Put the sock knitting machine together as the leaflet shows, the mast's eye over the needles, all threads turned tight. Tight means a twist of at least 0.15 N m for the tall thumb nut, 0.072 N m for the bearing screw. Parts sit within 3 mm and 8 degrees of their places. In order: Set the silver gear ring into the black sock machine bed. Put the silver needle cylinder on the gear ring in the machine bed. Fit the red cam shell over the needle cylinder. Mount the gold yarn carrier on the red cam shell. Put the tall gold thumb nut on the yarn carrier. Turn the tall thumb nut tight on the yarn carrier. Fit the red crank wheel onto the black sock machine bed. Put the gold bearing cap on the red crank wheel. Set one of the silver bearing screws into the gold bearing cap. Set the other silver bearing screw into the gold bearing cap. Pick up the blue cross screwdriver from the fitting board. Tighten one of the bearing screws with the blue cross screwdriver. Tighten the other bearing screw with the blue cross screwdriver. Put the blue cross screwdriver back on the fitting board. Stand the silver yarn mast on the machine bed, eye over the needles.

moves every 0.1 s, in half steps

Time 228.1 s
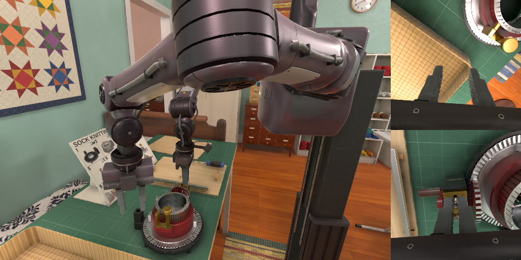C518 R492609412500600500483500401008e507509477 L462588348500600500597500526036e509494297

R505502504
hold
hold
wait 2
R502506501
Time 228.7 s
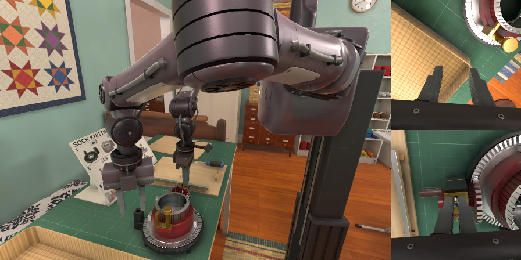C518 R492609412500600500483500401008e507509478 L462588348500600500597500526036e509494297

R504510501502500501500
R504510501
R502510501
R502510501
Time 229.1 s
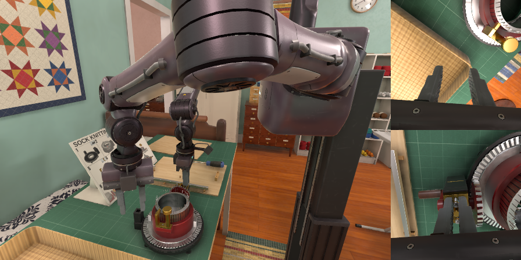C518 R492611412500600501483501401008e507510476 L462588348500600500597500526036e509494297

R503510503
R501510503
R502508501
hold
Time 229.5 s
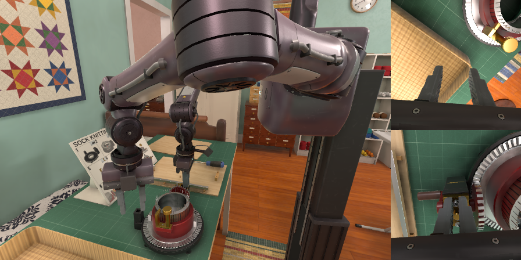C518 R493613412500600501483501401008e507511476 L462588348500600500597500526036e509494297

R502502501
hold
hold
R502502501499500502515
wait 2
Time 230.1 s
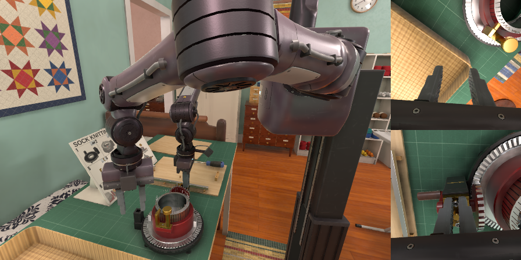C518 R493613412499600501483500401008e507511476 L462588348500600500597500526036e509494297

hold
hold
hold
hold
hold
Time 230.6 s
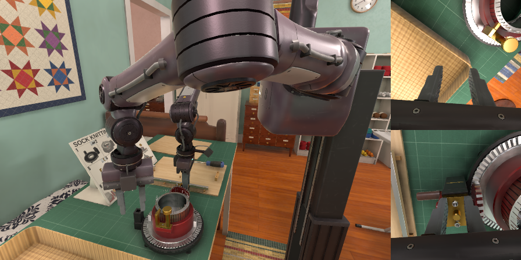C518 R492613412499600500483500401023e507511476 L462588348500600500597500526036e509494297

R503490503
R503470503
R504458510
R510460523501502498500
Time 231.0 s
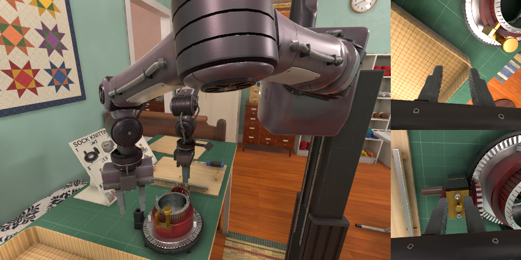C518 R493606414499600500483500401023e507508478 L462588348500600500597500526036e509494297

R519472549499502497500
R527488578498502499500
R537504603498504499500
R540514615499504497500e555488595
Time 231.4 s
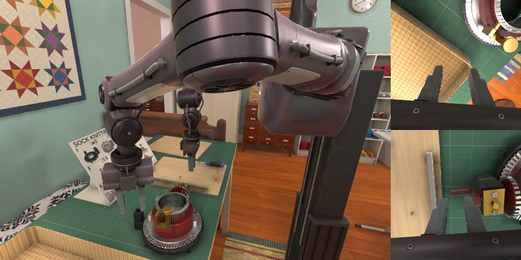C518 R499604432501600499480499402023e514506495 L462588348500600500597500526036e509494297

R542518618501504498500
R542520618501506498500
R544520617499506497500
R543520618499506497500
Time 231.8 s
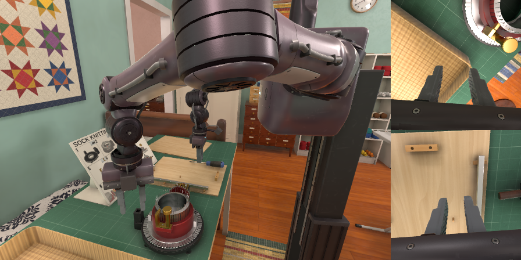C518 R508608458502600499476499403023e531505516 L462588348500600500597500526036e510494297

R542520618501506498500
R542520618501504498500
R540522615499504497500
R539526612499504497500
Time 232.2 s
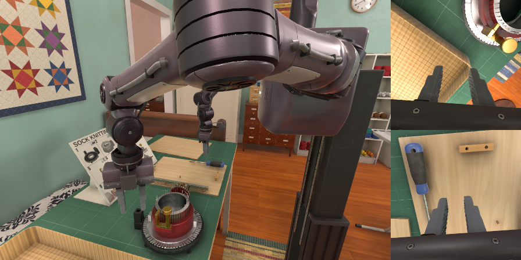C518 R517613484504600498473499404023e556505529 L462588348500600500597500526036e509494297

R537532596501504498500
R528540571
R520544542
R509542516500502500500e497514497
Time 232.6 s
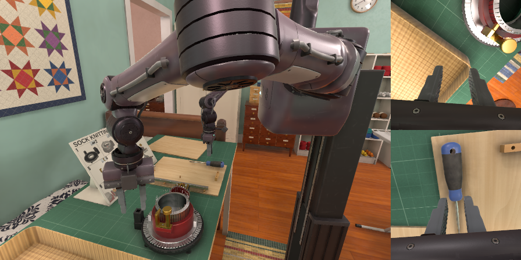C518 R522621498505600498471499404023e568507532 L462588349500600500597500526036e509494297

R503530503
R503514499
hold
hold
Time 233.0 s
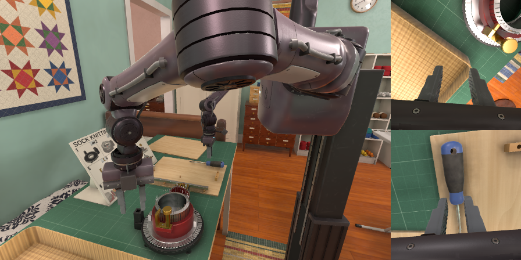C518 R522624498504600498471499404023e567508532 L462588348500600500597500526036e509494298

hold
hold
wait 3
R501502496
R500502496
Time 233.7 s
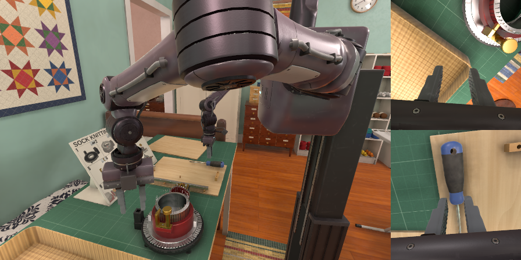C518 R522624498504600498471499404023e567508532 L462588348500600500597500526036e509494298

hold
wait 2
R503500499500500500522
hold
hold
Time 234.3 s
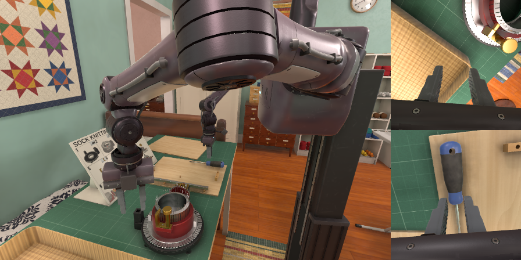C518 R522624498504600498471499404023e567508531 L462588348500600500597500526036e509494298

hold
hold
hold
R503512499
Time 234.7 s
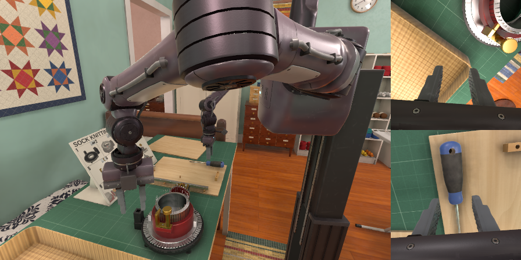C518 R522624498504600498471499404045e567508531 L462588348500600500597500526036e509494298

R505528498503500499500
R507540498
R505544498
R507542498
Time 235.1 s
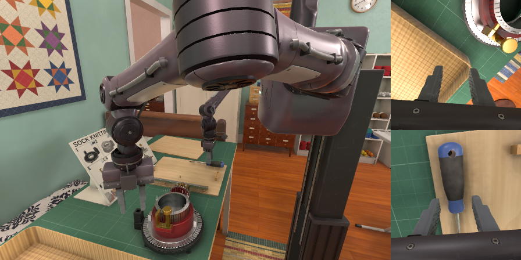C518 R522632497505600499471500404045e562511530 L462588348500600500597500526036e509494298

R505534498
R503522499
hold
hold
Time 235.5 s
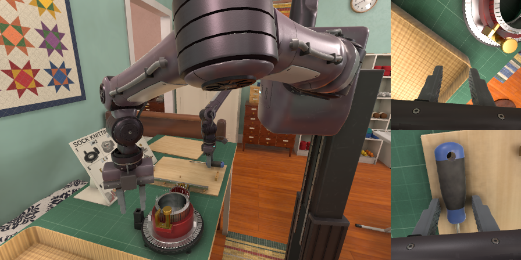C518 R523637497505600499471500404045e560513529 L462588348500600500597500526036e509494297

hold
R503500499500498500460
R503502499500498500460
R503502499500500500460
